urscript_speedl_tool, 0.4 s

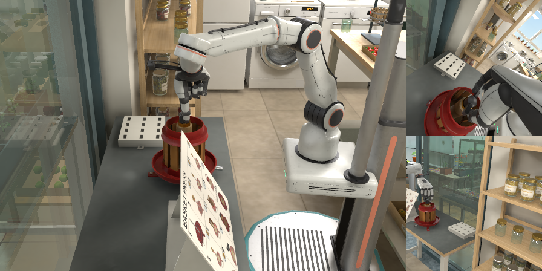R -49 618 1253, -1 100 2, -2 -2 100, 32, tips 12 31 176, 23 103 178, 9 64 89, -14 61 80, -31 59 72. Base. Camera 870, 1 49 87, 100 -2 0

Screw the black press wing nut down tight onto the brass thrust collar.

speedl(in_tool([-0.003, 0.001, 0.001, 0.02, 0.00, -0.05]), a=5)
rq_move(179)
set_thumb([-0.002, -0.049, 0.011])
set_index([-0.003, 0.047, 0.011])
set_middle([0.000, -0.004, 0.012])
set_ring([0.000, -0.006, 0.008])
set_little([0.001, -0.002, 0.004])
set_base([0.000, 0.000, 0.000])
